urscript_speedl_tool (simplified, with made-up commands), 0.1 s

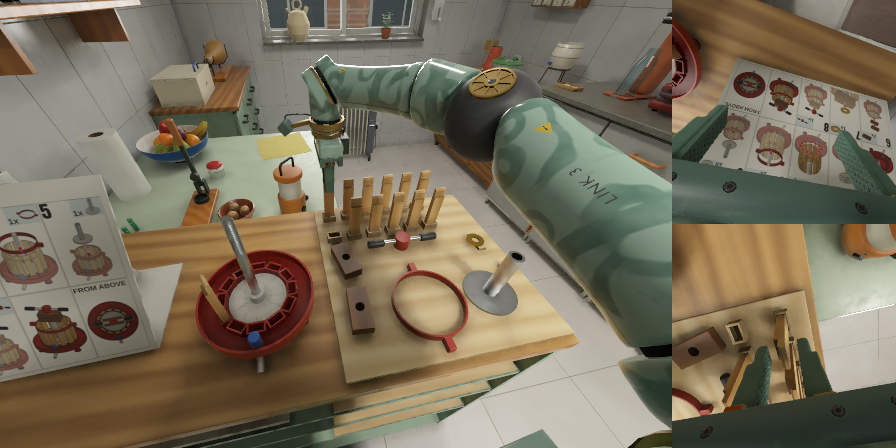R -18 332 495, 0 100 0, -18 0 98, 28. L -421 176 103, -5 99 16, -96 0 -27, 110. Base. Head -16 43. Camera 1319, 0 69 73, 100 0 0

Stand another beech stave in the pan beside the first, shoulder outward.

right: speedl(in_tool([0.000, 0.000, 0.000, 0.00, 0.00, 0.00]), a=5)
right: rq_move(255)
left: speedl(in_tool([0.000, 0.000, 0.000, 0.00, 0.00, 0.00]), a=5)
left: rq_move(0)
set_base([0.000, 0.000, 0.00])
set_head([0.00, 0.00])
